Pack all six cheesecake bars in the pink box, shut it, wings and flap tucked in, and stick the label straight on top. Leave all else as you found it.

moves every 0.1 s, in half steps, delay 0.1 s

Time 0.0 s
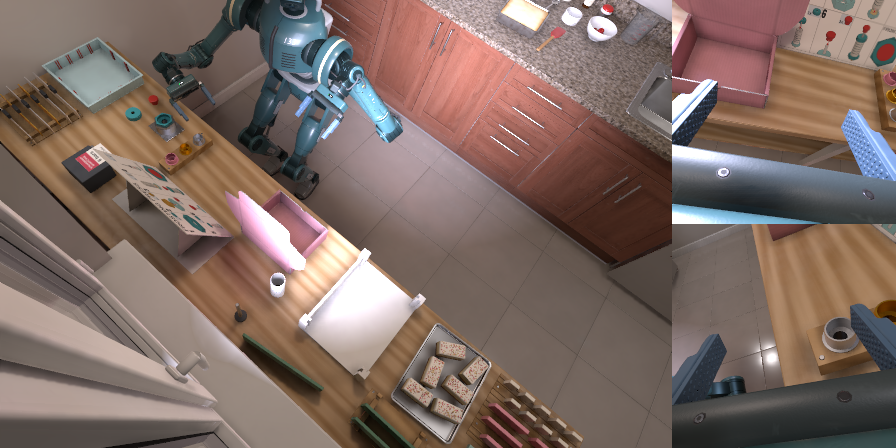C563 R413807513566539436428507431110e396828608 L514760467444556439425497566110e591789499

hold
R500494500 L500494500
R500480500e500482500 L500480500e500480500
R500464500e500464500 L500464500e500464500
R500454500e500454500 L500454500e500454500
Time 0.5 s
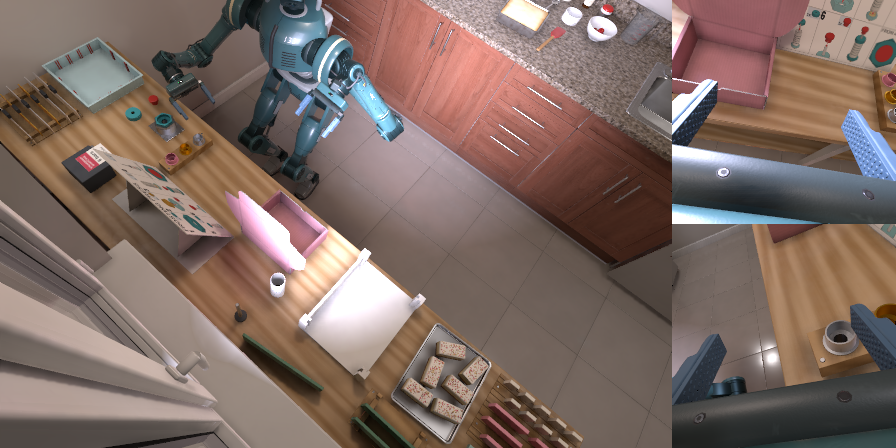C563 R413804513566539436428508431110e396826607 L514757467444556439425496566110e591787499

R500456500e500456500 L500456500e500456500
R500464500e503460503 L500464500e497466500
R500480500e503476503 L500480500e497482500
hold
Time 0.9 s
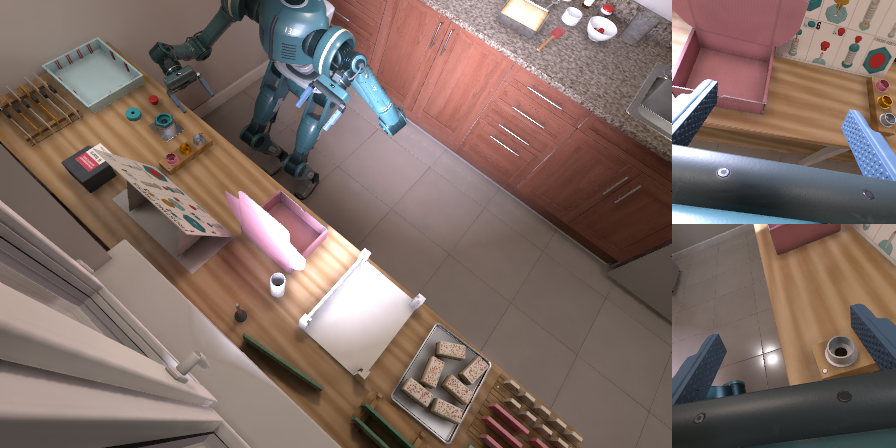C563 R413796513566539436428507431110e396817607 L515748467444556439425497566110e591778499

hold
hold
hold
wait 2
R498496501503500503500
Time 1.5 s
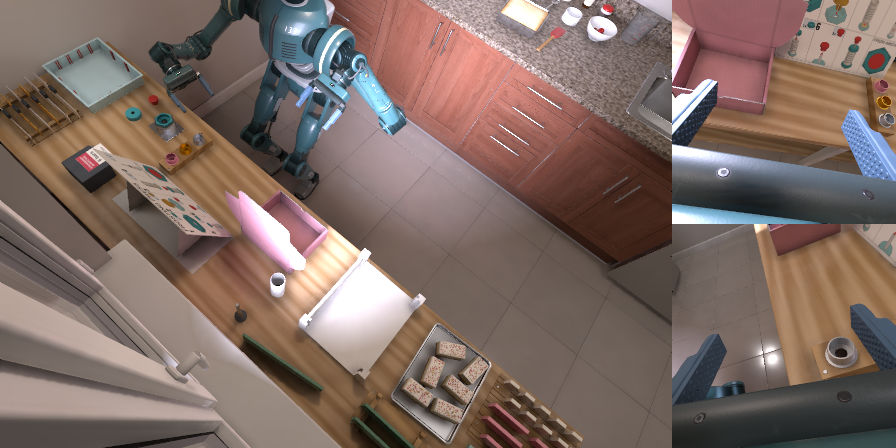C563 R413796513566539436428508431110e396816608 L514748467444556439425497566110e591778499

R494492505505500506500e479482503
R490486506509502511500e466470506
R485482510510504515500e457460508
R481480514514506519500e450448512
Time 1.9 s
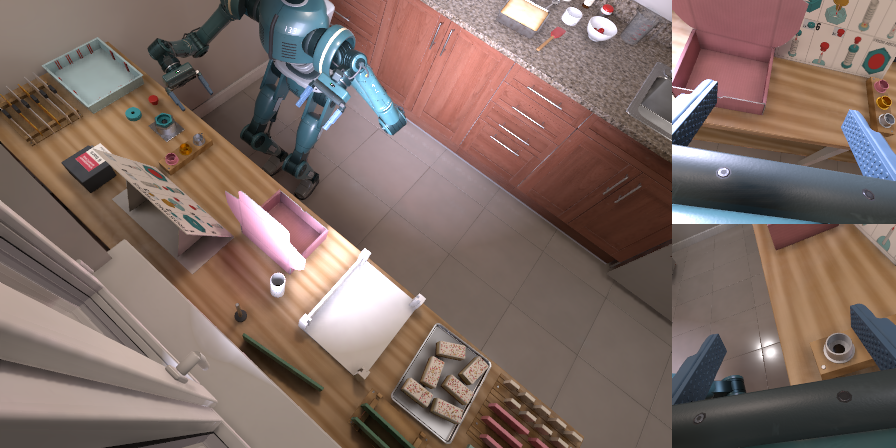C563 R412794514563546437427507432110e390811609 L514748467444556439425497566110e591778499

R472478519518510521500e442436519
R463476524521516524500e439424524
R455474531522520526500e438414533
R446474539524526524500e445406543
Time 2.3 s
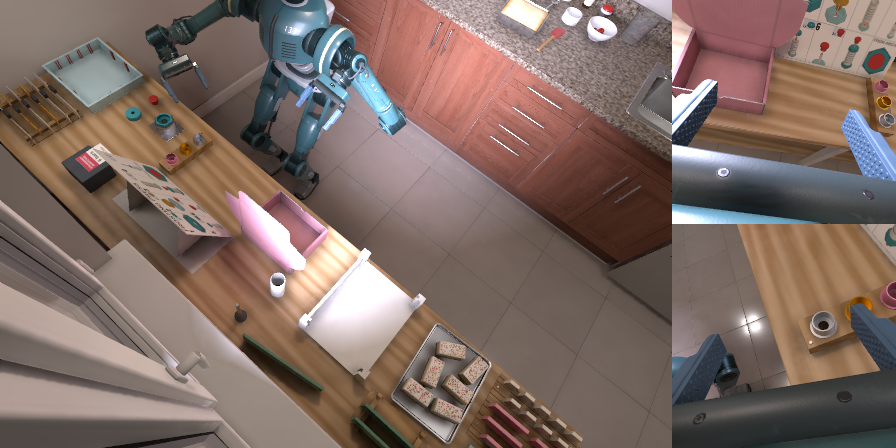C563 R405789519548564440420503440110e378795614 L514748467444556439425497566110e591778499

R437472547523532523500e452400555
R430472556521538521500e465400563
R423472564520546520500e475400575
R420470573517550517500e489406581
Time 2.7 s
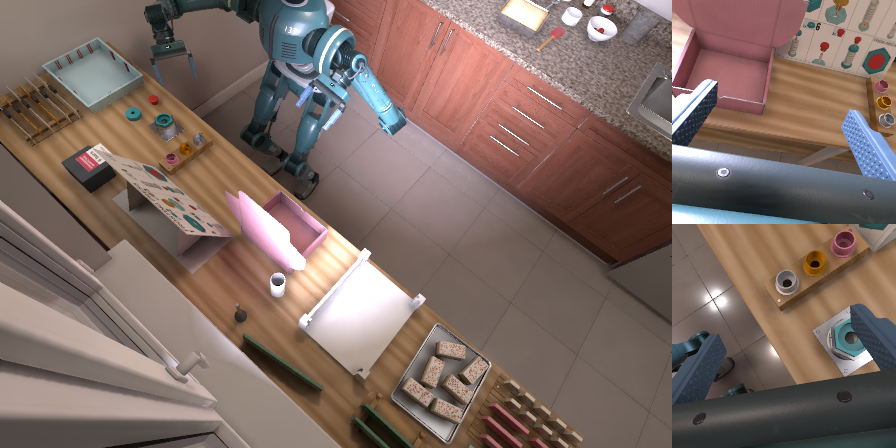C563 R394784528526578443409499458110e371779623 L514748467444556439425497566110e591778499

R421470580513554512500e503416585
R425470587511556509500e513432587
R430474590507556505500e522444589
R437476589503554500500e531458587
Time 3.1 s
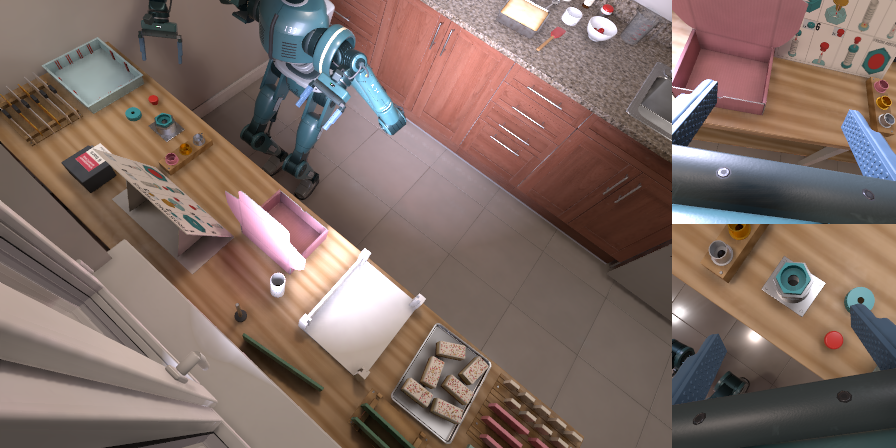C563 R376777547492585448400491501110e372759646 L514749467444556439425497566110e591778499

R447480589499552498500
R458488582497548497500
R465492576496546495500e540490566
R475494562495538494500e535502552 Le503496500
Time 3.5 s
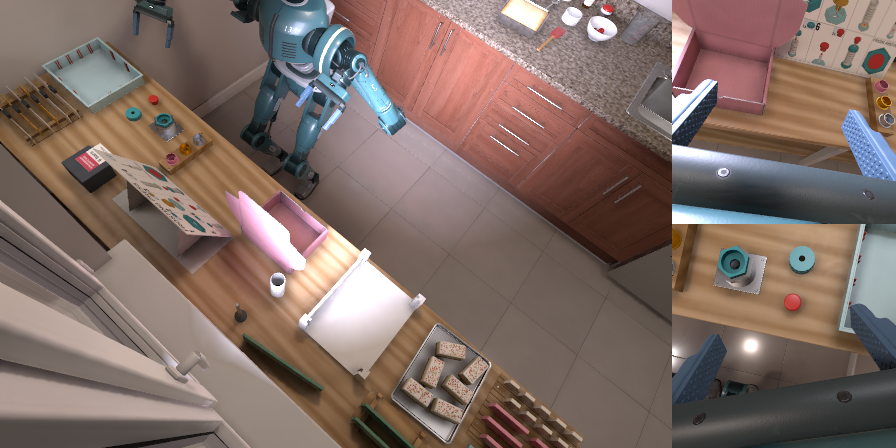C563 R367773564476585453406493534110e379754659 L514748467444556439425497566110e591778499

R484496551495530494500e528506542
R489498539493524495500e523504533
R492504528496516495500e518504521
R496500514497508497500 L500500500
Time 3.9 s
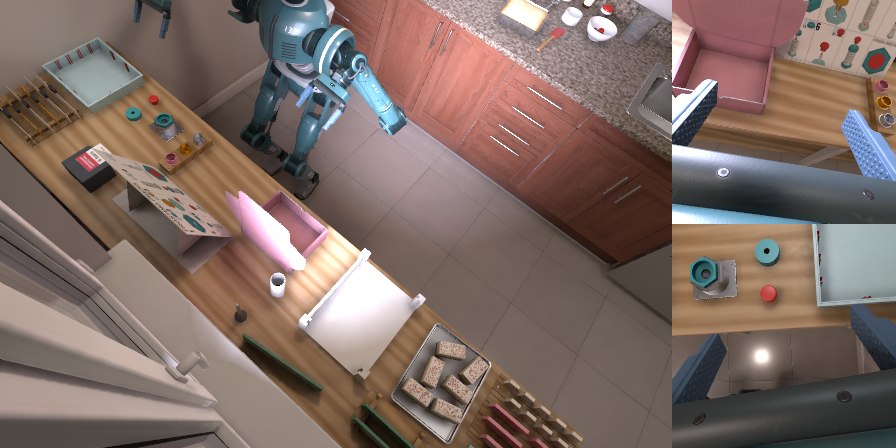C563 R363773575469584455417499556110e386754669 L514748467444556439425497566110e591778499

R498500504
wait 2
L500500500500500500460
L500500500500500500460
L500500500500500500460
hold
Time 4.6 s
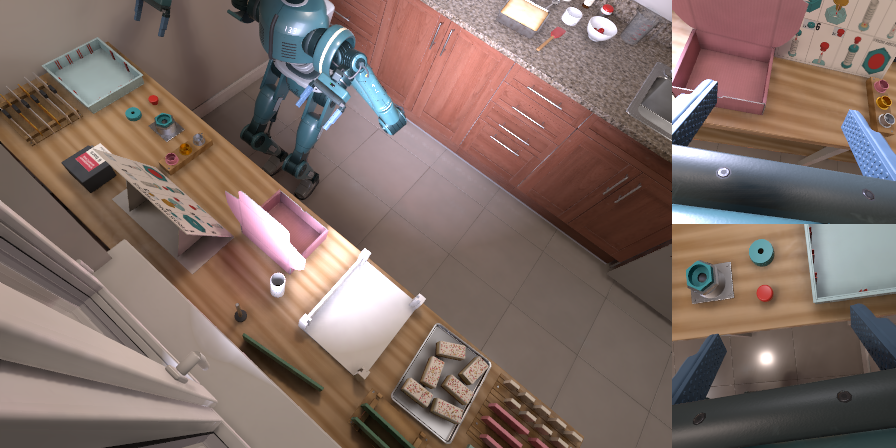C563 R362773577468584456419500559110e387755670 L514748467444556439425497566110e591778499

hold
L500500500500500500465
hold
hold
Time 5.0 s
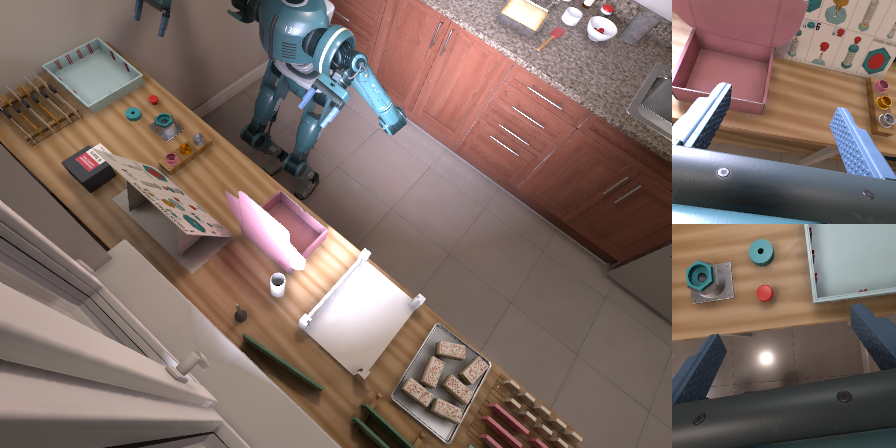C563 R362773577468584456419500559110e387755670 L514748467444556439425497566079e591778499

hold
hold
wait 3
L499498498
L496494495498500504500
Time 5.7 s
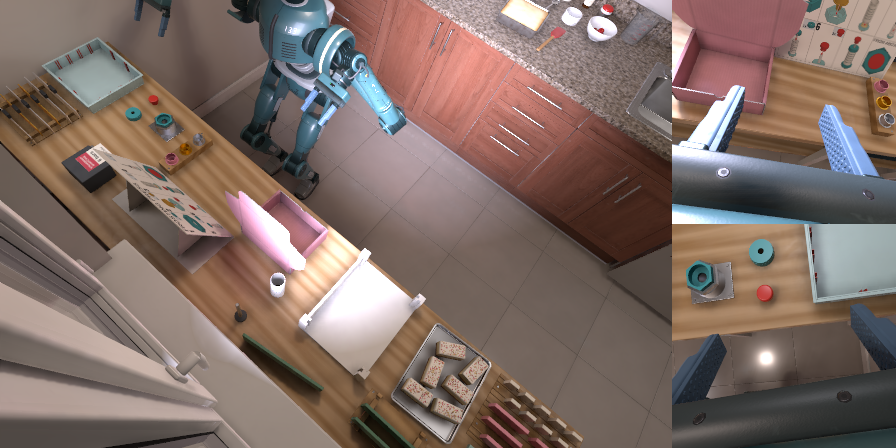C563 R362773577468584456419500559110e387755670 L514748467444556439425497566066e591778499

L491490492498498510500
L488484489498496513500
L486478483496496514500
L483474480495496518500e505492503
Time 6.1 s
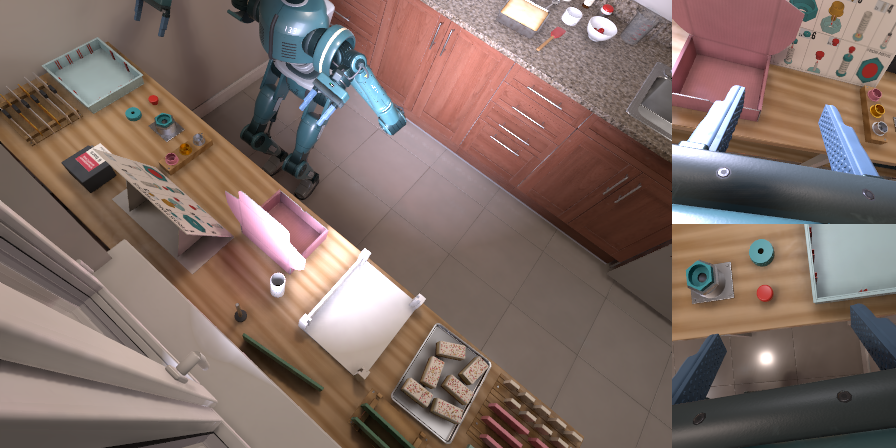C563 R362773577468584456419500559110e387755670 L513746466442552438424493565066e591778498

L479468479493496522500e505492503
L476462476493496525500e507492502
L476456473491496529500e504494502
L475452471491498532500e504496502
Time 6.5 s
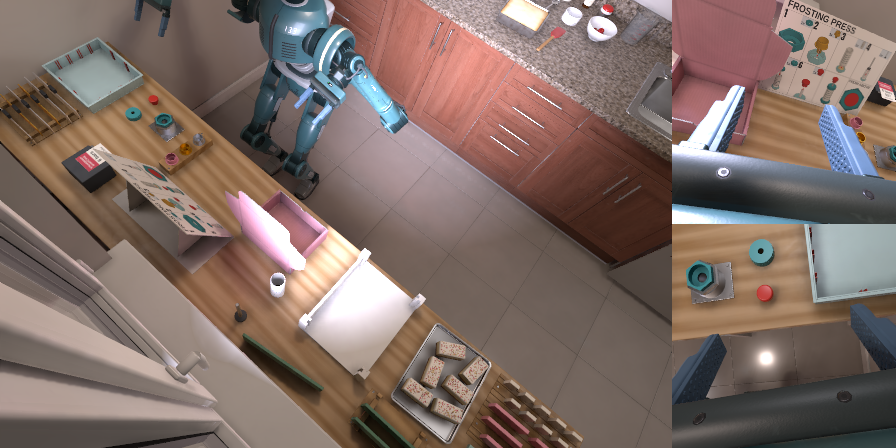C563 R362773577468584456419500559110e387755670 L509739461437540434424484563066e592775499

L475446474489500533500e503494500
L473442476486500536500e504492502
L475438477485502537500e504492502
L474436480483504539500e504490502
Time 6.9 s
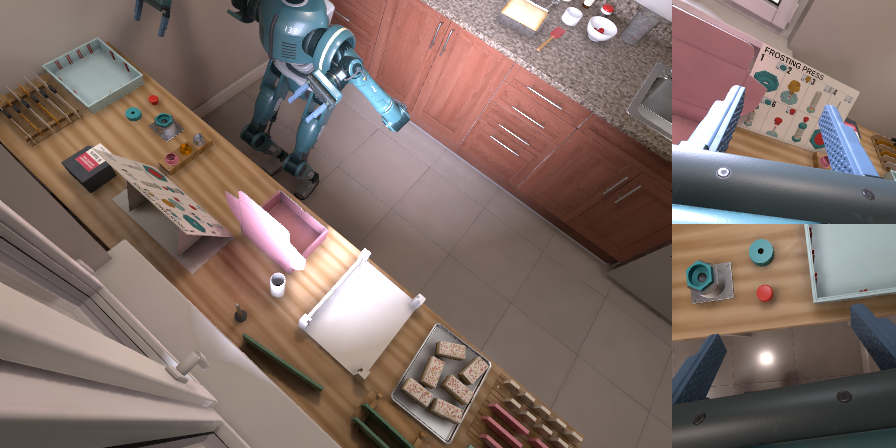C563 R362773577468584456419500559110e387755670 L503728455430518431429471564066e593773499

L476434484483508539500e504490502
L475434493482512537500e504486502
L477436499481516536500e504488502
L478440508479520534500e504490502
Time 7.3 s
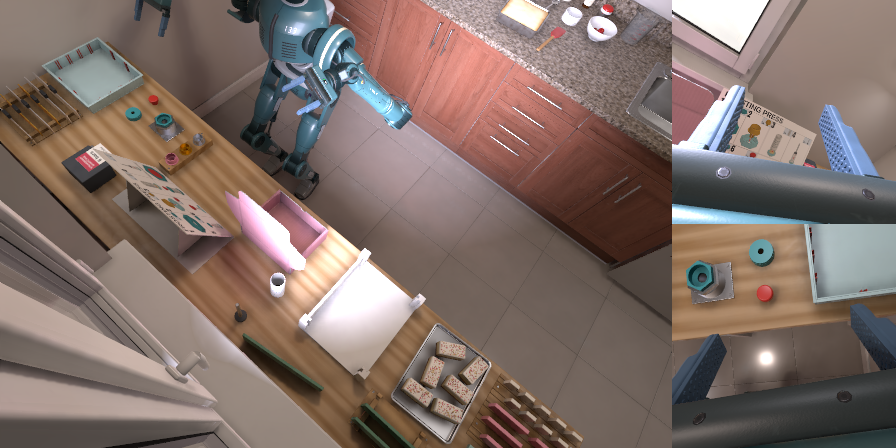C563 R362773577468584456419500559110e387755670 L498715452426490434442461571066e594770499

L478446517477524531500e505490503
L476454527476528527500e505486503
L475460535477532523500e503484500
L479470537476534518500e503484500
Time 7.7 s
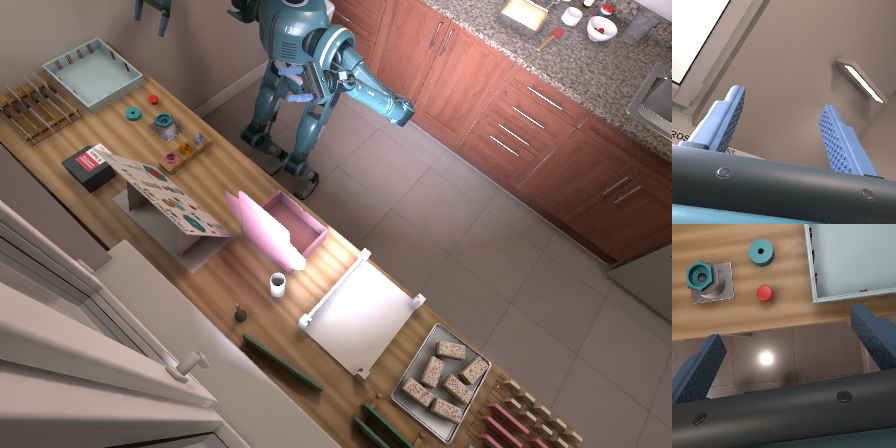C563 R362773577468584456419500559110e387755670 L492702456420461454467464587066e595766500

L487474530471534512500
L498480513466526501500e504468502
L512482489462514490500e504460502
L522496465462502480500e508462503
